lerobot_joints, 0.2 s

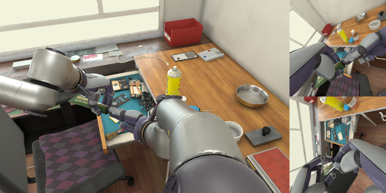R joints -16 14 120 70 30 25, 409 23 351, 0 100 1, 59 1 -81, 4, tips 19 43 136, 23 63 137, 5 65 137, -11 28 70. L joints -46 9 127 -60 47 82, 407 62 353, 0 2 -100, -100 0 0, 26, tips 16 -30 136, 24 -72 138, 5 -74 138, -11 -28 70. Camera 52 -275 825, 66 34 -67, 45 -89 -1
{"right_j1.pos": -16.4, "right_j2.pos": 14.3, "right_j3.pos": 119.8, "right_j4.pos": 69.7, "right_j5.pos": 29.8, "right_j6.pos": 25.4, "right_grip.pos": 4, "right_thumb_x.pos": 18.8, "right_thumb_y.pos": 43.2, "right_thumb_z.pos": 135.8, "right_index_x.pos": 23.5, "right_index_y.pos": 62.7, "right_index_z.pos": 137.3, "right_middle_x.pos": 5.5, "right_middle_y.pos": 65.4, "right_middle_z.pos": 137.3, "right_ring_x.pos": -11.0, "right_ring_y.pos": 27.7, "right_ring_z.pos": 70.3, "left_j1.pos": -45.6, "left_j2.pos": 8.6, "left_j3.pos": 127.0, "left_j4.pos": -59.9, "left_j5.pos": 47.2, "left_j6.pos": 82.5, "left_grip.pos": 25, "left_thumb_x.pos": 16.1, "left_thumb_y.pos": -30.3, "left_thumb_z.pos": 136.2, "left_index_x.pos": 24.3, "left_index_y.pos": -72.2, "left_index_z.pos": 138.0, "left_middle_x.pos": 5.5, "left_middle_y.pos": -73.5, "left_middle_z.pos": 137.7, "left_ring_x.pos": -11.0, "left_ring_y.pos": -28.0, "left_ring_z.pos": 70.4}

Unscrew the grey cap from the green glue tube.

{"right_j1.pos": -11.6, "right_j2.pos": 15.0, "right_j3.pos": 124.2, "right_j4.pos": 91.0, "right_j5.pos": 31.0, "right_j6.pos": -9.4, "right_grip.pos": 0, "right_thumb_x.pos": 17.2, "right_thumb_y.pos": 69.4, "right_thumb_z.pos": 123.7, "right_index_x.pos": 22.6, "right_index_y.pos": 47.6, "right_index_z.pos": 131.2, "right_middle_x.pos": 5.5, "right_middle_y.pos": 51.0, "right_middle_z.pos": 130.0, "right_ring_x.pos": -10.9, "right_ring_y.pos": 27.4, "right_ring_z.pos": 70.8, "left_j1.pos": -45.7, "left_j2.pos": 8.5, "left_j3.pos": 127.0, "left_j4.pos": -59.8, "left_j5.pos": 47.3, "left_j6.pos": 82.3, "left_grip.pos": 11, "left_thumb_x.pos": 18.4, "left_thumb_y.pos": -60.2, "left_thumb_z.pos": 125.3, "left_index_x.pos": 23.3, "left_index_y.pos": -54.1, "left_index_z.pos": 132.0, "left_middle_x.pos": 5.5, "left_middle_y.pos": -57.9, "left_middle_z.pos": 131.2, "left_ring_x.pos": -10.9, "left_ring_y.pos": -28.0, "left_ring_z.pos": 70.2}
